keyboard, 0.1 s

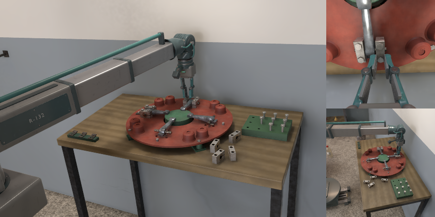R 54 569 1407, 1 100 0, -89 1 45, 15. Camera 1468, -4 41 91, 100 9 0

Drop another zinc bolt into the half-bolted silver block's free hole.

> z6
